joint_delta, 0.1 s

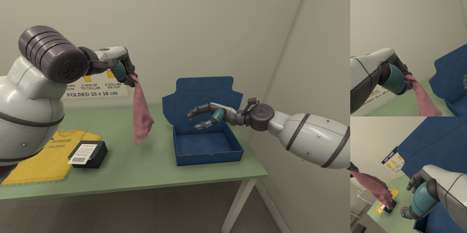R joints 83 60 -62 101 135 -30 13, 738 -136 999, -21 93 -31, 98 22 -1, 56, tips 22 20 153, 30 96 155, 6 96 154. L joints 82 36 -29 124 36 -81 43, 756 99 1180, 44 -28 -85, -86 14 -49, 0, tips 19 -48 153, 31 -59 154, 6 -59 153. Torso joints 413. Base. Head -5 35. Camera 232 -8 1382, 82 -7 -57, -9 -100 0

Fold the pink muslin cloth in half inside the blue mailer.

Rt500500500i500501500m501500500 Lt505472488i497518491m501506497
